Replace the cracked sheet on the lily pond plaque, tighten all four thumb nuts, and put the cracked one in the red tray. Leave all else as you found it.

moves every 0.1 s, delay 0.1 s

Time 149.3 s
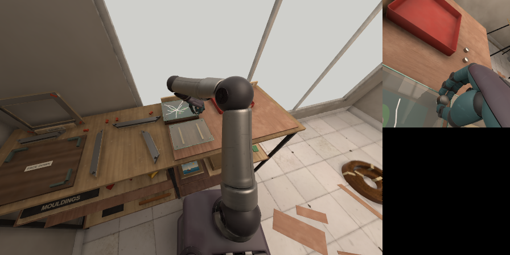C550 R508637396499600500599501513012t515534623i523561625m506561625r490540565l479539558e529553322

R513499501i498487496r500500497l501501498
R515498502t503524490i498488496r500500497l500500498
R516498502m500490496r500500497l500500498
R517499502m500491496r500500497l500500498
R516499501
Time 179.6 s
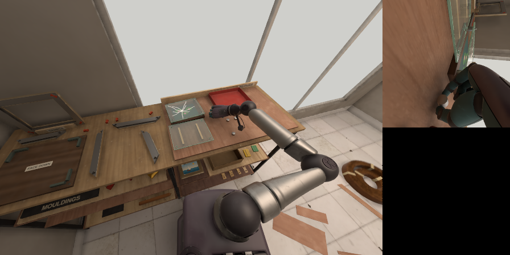C550 R537647400486570570402500480008t515530624i516563625m506543574r490540566l479539559e617614297

Rm500500497r500500497l500500497
Rm500500497r500500497
Rm500500497l501501498
Rm500500497r500500497l501501498
Rm500500497l500501498
Rm500500497r500501497l500500498
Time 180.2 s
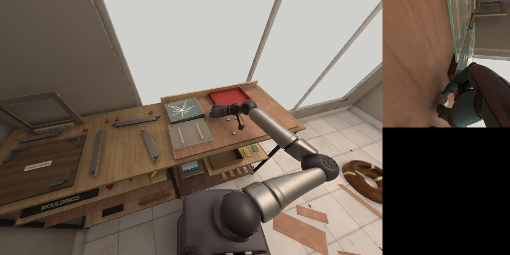C550 R537646400486570570402500480005t515533623i516561625m506544568r490540560l479540555e617614297

hold
Rt502511497m500500497r500501498l500501498
hold
R499499499
Rm500501498r499501499l500501499
hold
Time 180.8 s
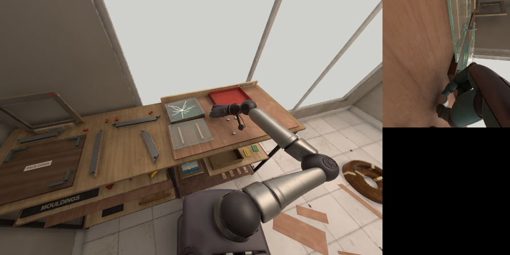C550 R537646400486570570402500480005t515533624i516561625m506544564r490541557l478542552e617614297

R499499499
Rr500501499
hold
R499499499
hold
R499495499
R499489499
R500482499
R500479499
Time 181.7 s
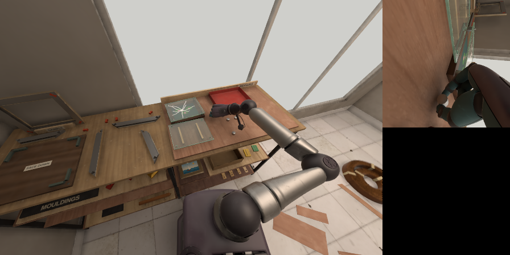C550 R536645400486570570402500480005t515533624i516561625m506545562r490543556l478542551e617613297

R500477499
R500476499
R499476499
R499476499
R499476499
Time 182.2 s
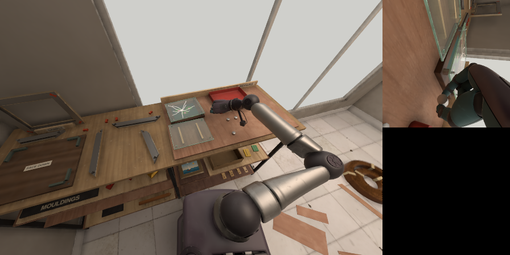C550 R537637400486570570402500480005t515533624i516561625m506545562r490543556l478542551e616608297

R499476499
R506480496494504503500
R517485492484512507500e501485492
R529490488474519511500
R536494485468524514500
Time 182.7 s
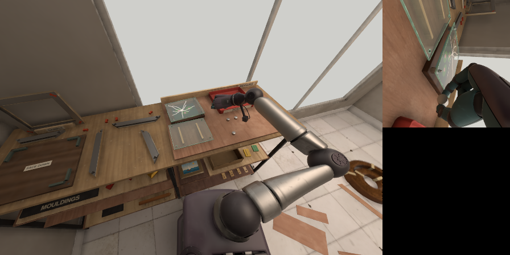C550 R538629399486573567401497484005t515533624i516561625m506545562r490543556l478542551e616603296

R539496484465526515500
R540497484464527515500
R541497484464527515500
R542497484464527515500
R542498484463527515500e499485488
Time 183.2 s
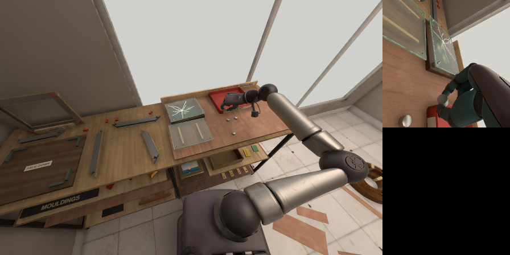C550 R553628392487593534405479522005t515533624i516561625m506545562r490543556l478542551e617595290

R542498484463527515500
R542499484463527515500
R542500484464527515500
R543500483464528515500
R544501483464528515500
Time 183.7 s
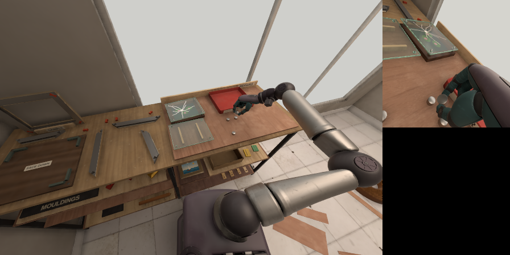C550 R568628385472596494425482564005t515533624i516561625m506545562r490543556l478542551e616589286

R537505485469523513500
R524512490480515509500e503507498
R511518494
R503522497
R500524498
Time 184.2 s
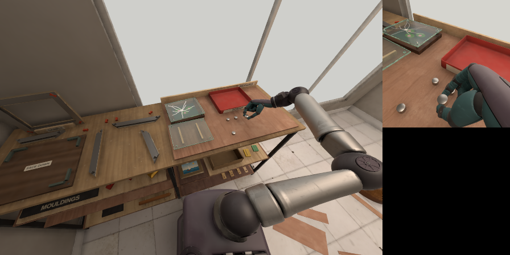C550 R580631379453583471447499585005t515533624i516561625m506545562r490543556l478542551e616589284

R499524499
R499525499
R499525499
R499522499
R499517499
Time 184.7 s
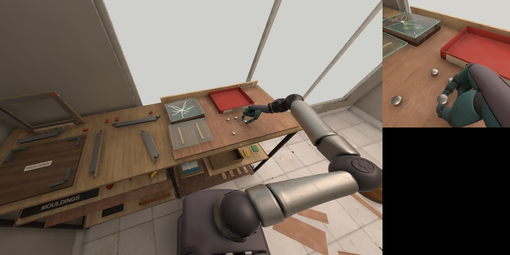C550 R580640379452583471448500585005t515533624i516561625m506545562r490543556l478542551e618593284

R499511499
R499507499
R499505499t501506498i501494498
Rt499500500i500499500
Rt500498500i500502500
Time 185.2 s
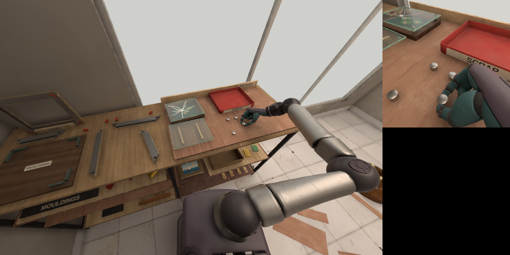C550 R580645379452583471448500585005t515533624i516562625m506545562r490543556l478542551e618595284

Rt500496500i500504500
Rt500492500i500507500m500499503r500499502l500499501
Rt500490500i500507500m500499507r500497503l501498505
Rt499491501i499505501m500498507r500498506l500498503
Rt499493501i499502500m500499507r500499504l501498505
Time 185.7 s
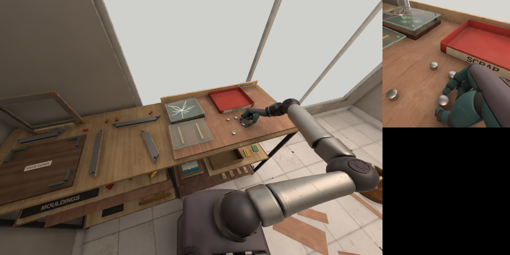C550 R580646379452583471448500585016t516526624i516569625m506544565r490541558l478541553e618596284

R499494499t499495501m500500505r500500503l500499504
R499484499r500500502l501499504
R499474499t500499500r500500502
R499467499t500503500m500501501r500500502
R499464499t500504500r500500502l500500501e496486499
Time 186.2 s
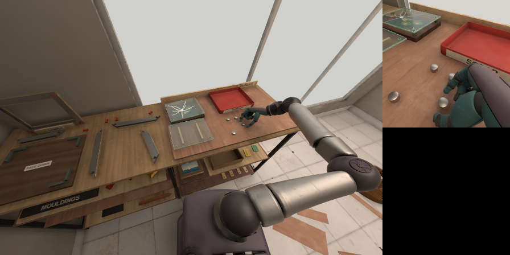C550 R580643379452583471448500585024t515519625i515571625m506543573r490540563l479539559e618594284

R499464498r500500502
R499464498m500500501
R499464499
R499469499
hold
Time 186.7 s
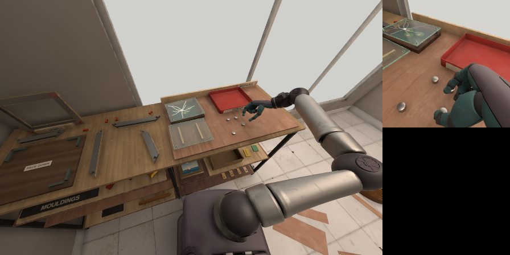C550 R580629379452583471448500585020t515522625i515571625m507543574r490540566l478539560e616588284

hold
hold
R499498499
hold
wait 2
R496500500499500498500
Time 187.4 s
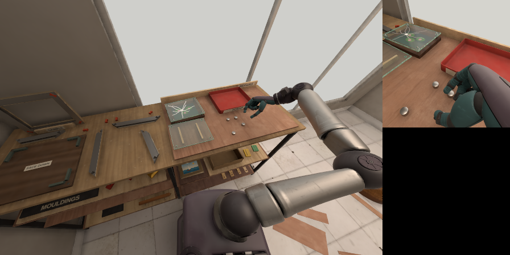C550 R580624379452583471448500585020t515522625i515571625m507543574r490540566l479539560e615586284

R490503502498499496500
R482506504496498493500
R474510506495497489500
R466513508494496485500
R460516508494495481500e474469527
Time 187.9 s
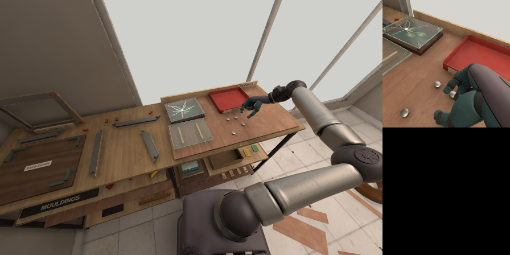C550 R575627381459585467446507584020t515522625i515571625m507543574r490540566l479539560e613583287

R455517508494494477500e467463530
R453518507494494474500e459457531
R451517505496494471500e451454531
R452515504498494468500e444451528
R454511502502493466500e436449523
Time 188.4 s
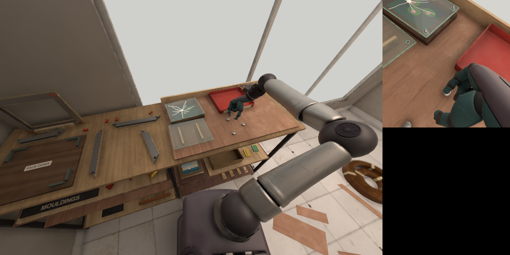C550 R560634383490590457446531578020t515522625i515571625m507543574r490540566l479539560e601570298

R458506501505494465500e430448516
R462500500508495465500e425449508
R469494499511499467500e423451499
R480490498513505471500e424455489
R494488496514513477500e430460481
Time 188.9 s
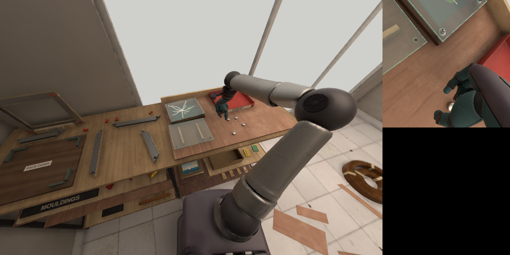C550 R547636384533587464460548578020t515522625i515571625m507543574r490540566l479539560e575550304

R509488495515522484500e439468477
R522488494515530491500e450475476
R531488494516536496500e460480476
R538487494517539501500e467484477
R541485494518540503500e472487478
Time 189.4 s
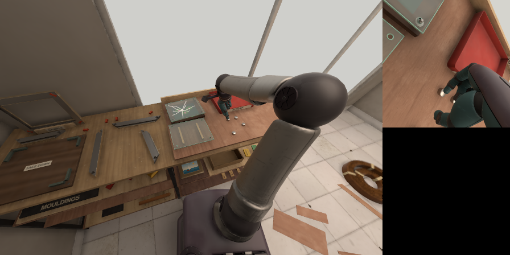C550 R552632383537587467497536593020t515522625i515571625m507543574r490540566l479539560e552538297

R542482493519539505500e475489478
R541480493519537506500e479491478
R540478493519535507500e482492478
R538477492519533507500e485493479
R535477492518530507500e487494480
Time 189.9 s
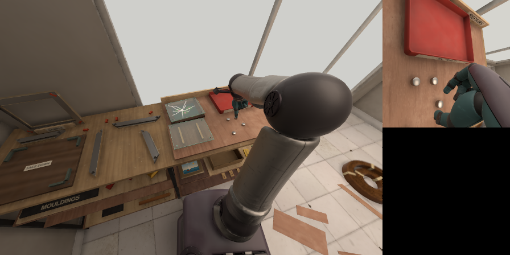C550 R566625381516596476542515589020t515522625i515571625m507543574r490540566l479539560e543533288

R532478492517526506500e489495482
R528481492515523506500e491496484
R524482493513519505500e493497486
R520486494511515505500e495497489
R515489495508511503500
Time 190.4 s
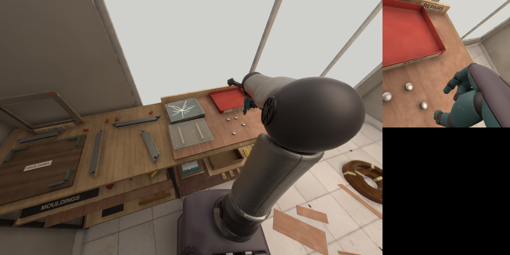C550 R577618379503600494568503573020t515522625i515571625m507543574r490540566l479539560e539531281

R510493496505508502500
R505496498503504501500
hold
hold
hold
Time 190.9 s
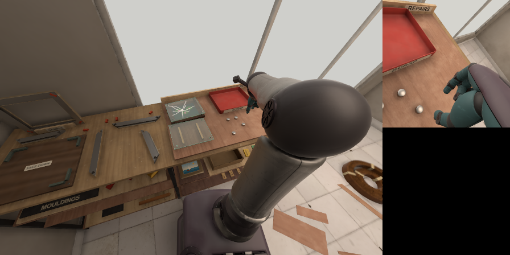C550 R580616379500600500574500567020t515522625i515571625m507543574r490540566l479539560e538531279

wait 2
Rt500499500i500502501
Rt500492501i501510502m499501511
Rt500480502i502521502m498509532
Rt500471499i505526499m498536546
Rt500474497i507523497m498558538
Ri506514497m502548518
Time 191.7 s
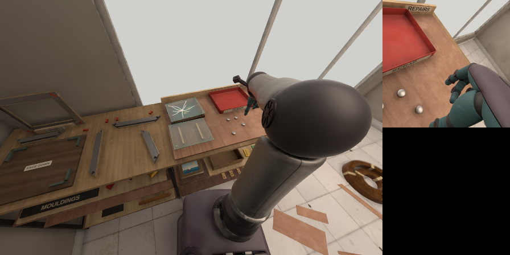C550 R580616379500600500574500567065t515499626i519596627m504563616r490540566l479539560e538531279

Rm502530503
Rm502512499
hold
B501498500
B503491500
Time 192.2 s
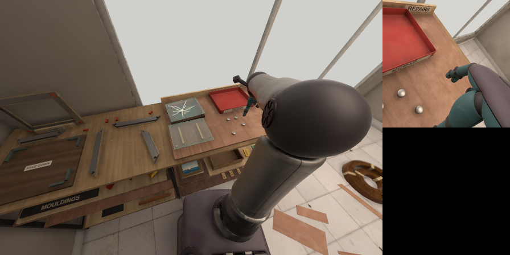C550 R580616379500600500574500567096t515488623i523605624m506606625r490540566l479539560e538531279

B505480500
B508468500
B511458500
B514450500
B516444500
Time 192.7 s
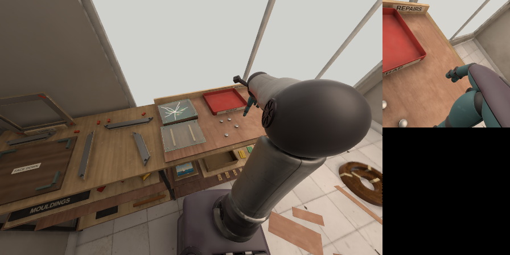C550 R580616379500600500574500567096t515488623i523605624m506606625r490540566l479539560e536531279

B518439500
B518435500
B518433500
B518433500
R501499498 B518435500
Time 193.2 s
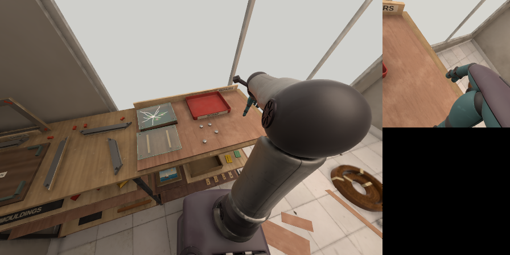C550 R580616379500600500574500567096t515488623i523606624m506606625r490540566l479539560e534531278

B517439500
B516444500
B514451500
B511460500
B508469500
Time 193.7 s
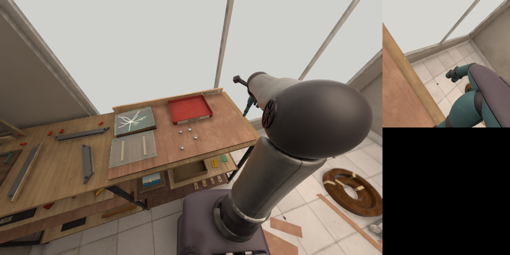C550 R580616378500600500574500567096t515488623i523606624m506606625r490540566l479539560e535531278

B506480500
R498499499 B503490500
hold
hold
hold
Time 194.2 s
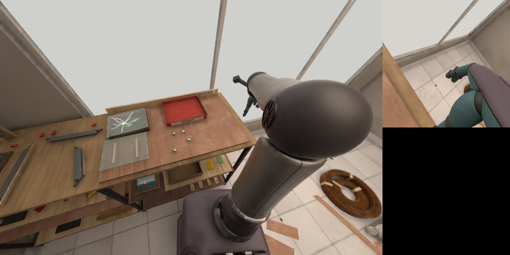C550 R580616378500600500574500567096t515488623i523606624m506606625r490540566l479539560e538531279

hold
hold
hold
hold
R490500500499501501500t500501500i501499500m500499500
R477500501497502503500t500504501i500496501m500495500
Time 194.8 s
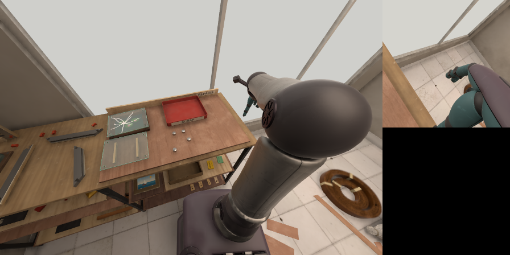C550 R580616379500600500574500567096t515488623i523606624m506606625r490540566l479539560e538531279

R457501504495503506500t500509503i500492502m500493501l500500499
R441502505493505508500t500506501i500494501m500495500l501500500
R430503507492506510500t500506501m500498500
R424503507491506511500t500514502i500495501m500495500r500501498l500501498
R423504507491506511500t500501500i500497500m500495500r500500501l500501500
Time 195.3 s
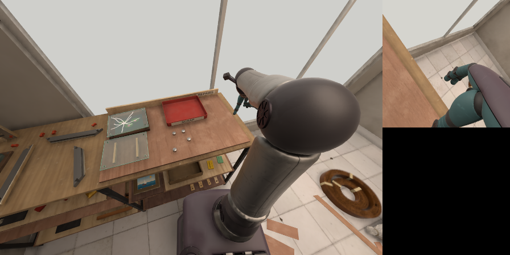C550 R564616380493600494577509563088t515495625i524598626m506600625r490540566l479539560e536531281

R422503507491506512500t500503498i500497499m500495500r500500501l500500501
R422504507491506512500t500499498i500499499m500495500
R422503506492506512500t500503499i500497500m500495500
R422503506492506512500t500503500i500495500m500495500
R423503506492506512500t500503500m500495500
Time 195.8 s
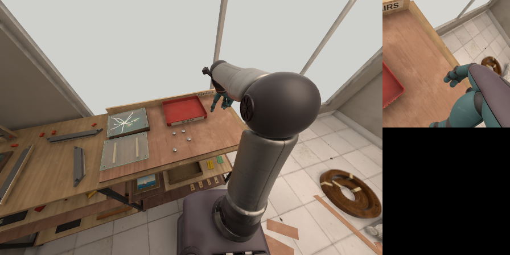C550 R534618383477596484579528555075t515503625i523593625m506592625r490540566l479539560e532533289

R423504506492506513500t500503500i500496500m500495500
R423504507492506513500t500509500i500495500m500495500
R423504506493506513500t500503500i500495500m500495500
R422504506493506513500t500508500i500490500m500495500
R422504506493507513500t500503500i500495500m500495500
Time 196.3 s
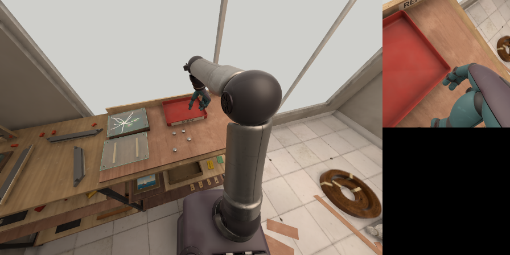C550 R503619386461589477577546544059t515510625i523585625m506584625r490540566l479539560e527538300

R422504506493507513500t500508500i500495500m500495500
R423504506494507513500t500503500i500495500m500495500
R423504506494506514500t500508500m500495500
R423504506494506514500t500504500i500495500m500495500
R423505506494506514500t500509500i500495500m500495500
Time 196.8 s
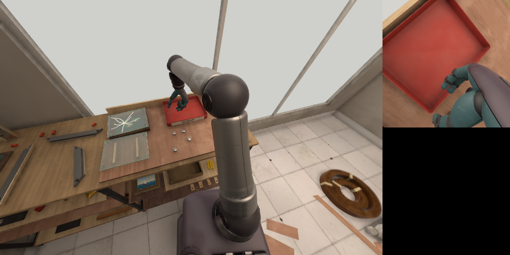C550 R473621388444579474572561533044t515517625i523576626m506576625r490540566l479539560e518545310

R423508505495506514500t500505500i500495500m500495500
R426513504495506513500t500505500i500495500m500495500
R441521501497505510500t500503500i500495500m500495500
R459528498t500510498i500496499m500496499r500500499l500500499
R476528496t500502499i500499500m500499500r500500499
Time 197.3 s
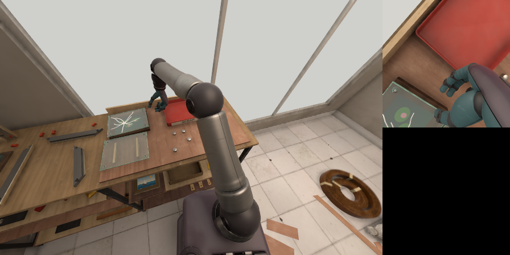C550 R444624391430567473562575523028t515525625i523568626m506569625r490540566l479539560e509556320

R488523496t500499500m500499500r499500500
R494514497500500501500r500500501
hold
Ri500499500
hold
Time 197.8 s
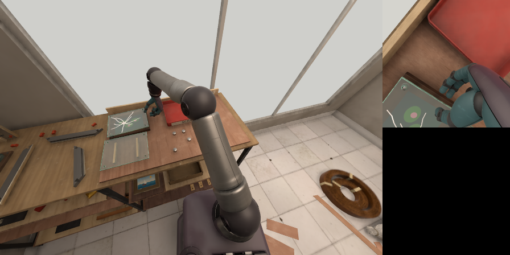C550 R437632390428564474561576522025t515527624i523567626m506566625r490540566l479539559e506560321

hold
hold
hold
R502499500
hold
hold
R502499499
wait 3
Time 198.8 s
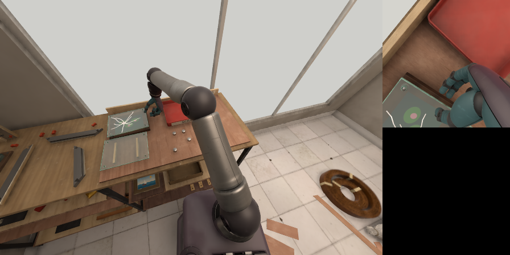C550 R437633390428564474560577522024t515527625i523566625m506566625r490540566l479539559e506560322

R496507497
R491513496
R488517494
R488514495
R489508495
R489504495
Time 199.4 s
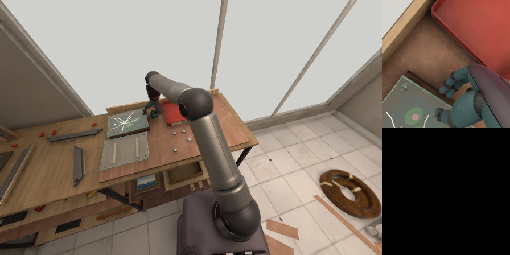C550 R434637389428564474561576522024t515527625i523566625m506566625r490540566l479539559e504561322

R489501494e496505502
R489499494
R492496496499500502500
R496493497498500504500t500502500i500499500
R500491499497500508500t500501500m500499500
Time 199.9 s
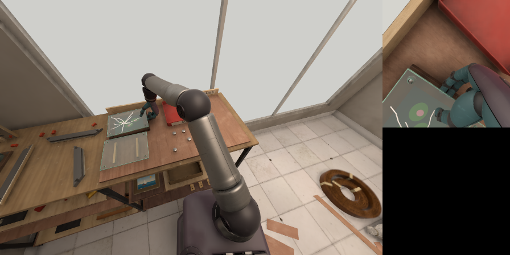C550 R430638387428564474560577522024t515527625i523566625m506566625r490540566l479539559e503563322

R502491500496500512500t500501500m501500500
R503491500495500516500t501509498i500495499m500496499r500500499
R504492500493500519500t501517495i499491497m500492497r500500497l501500497
R504492500493500521500t502525491i498487496m499488495
R503493500492500522500t502521491i498489496m499490495r500500497
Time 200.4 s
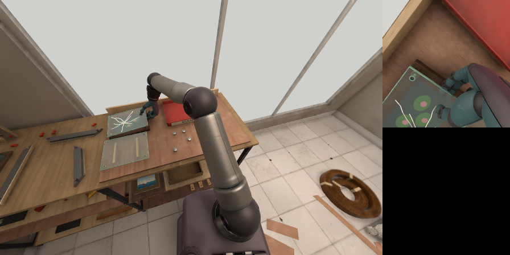C550 R429635387419551470548586517012t516536623i523562625m506563624r490540565l479539558e508562325

R503494500492500522500t502515493i499492497m500492497r500500497l501500498
R503495500492500522500i499491497m500492497r500500497l500500498
R503495500493500521500t502514494i499490497m500491497r500500497l500500498
R502495499493501519500t502515493i499489497m499490497r500500497l500500498
R501496499495500514500t502518491i499488496m499490496l500501498
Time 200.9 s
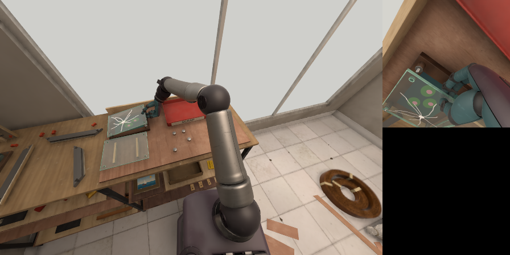C550 R429632387409523466522597508000t516544620i522558623m506558623r490540561l479539555e519564330

R501497499497500509500t502521489i498487495m499489495r500501497l500501498
R501496499497500509500t503523489m500489495
R501494499496500512500l500501499
R501492499494500515500r499501499l500501499
R501489499494500517500
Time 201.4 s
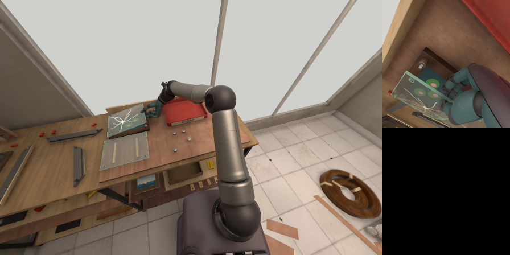C550 R429630387406506466506600502000t516543621i522557624m506557623r491541557l479540552e524566333

R501485499494500516500t503524487r500501499l500501499
R501480499495500513500
R501476499496500510500
R501473499i499488496m499490496r499502499
R501478499499500504500
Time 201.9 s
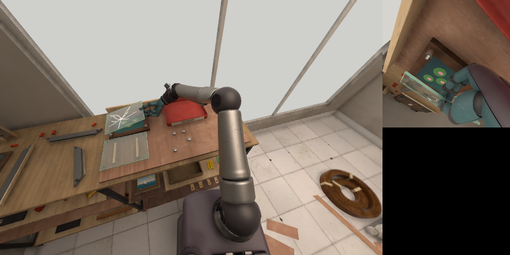C550 R429624387407487466488599495000t516542622i522556624m506557623r490542556l478542551e530570336

hold
hold
hold
hold
R512498502
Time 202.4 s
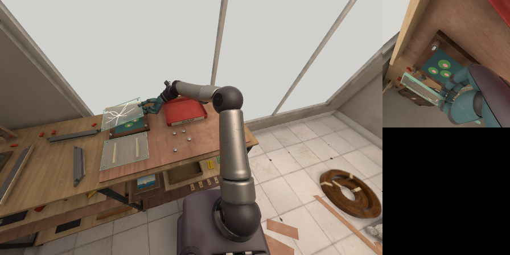C550 R429619387407484466485599494000t516542622i523556624m505557623r490543555l478542551e531568335

R524499506500501501500
R544499513
R559499519
R571498523501502500500t503526486
R576498525
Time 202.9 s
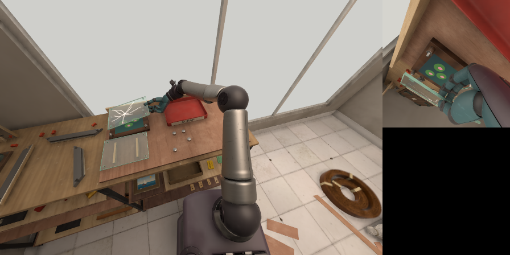C550 R439619390407483467484599494000t516542622i523556624m505557623r490543555l478542551e536568335

R578498525501502499500
R578498525501502499500
R578499525
R578500525501502499500
R578502525501502499500
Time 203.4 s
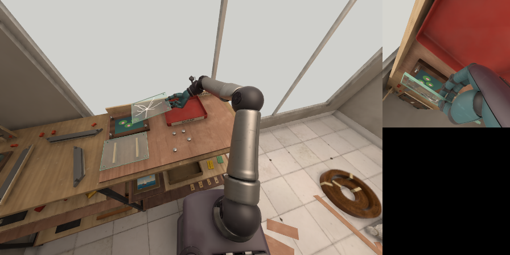C550 R468618400406486470486599496000t516542622i523556624m505557623r490543555l478542551e548569335

R577504525501502499500
R577507524501502499500
R575509524501502498500
R564509520
R550507515501501499500
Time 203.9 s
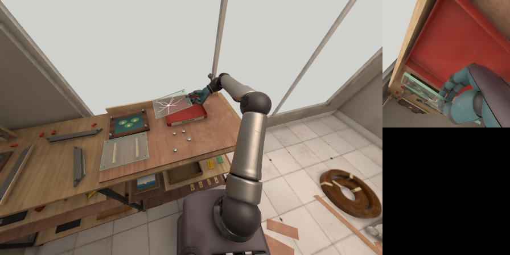C550 R497621410405488472488599498000t516542622i523556624m505557623r490543555l478542551e557576337

R531505509
hold
hold
hold
hold
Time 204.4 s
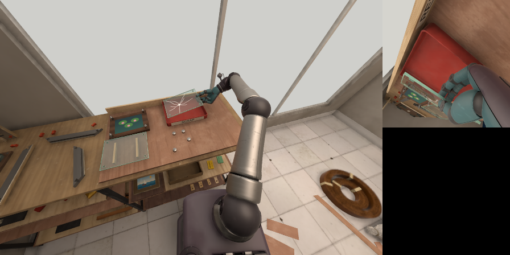C550 R510623415404490473490599499000t516542622i523556624m505557623r490543555l478542551e561582339

Rt502527485m500491496
hold
hold
hold
R499498498
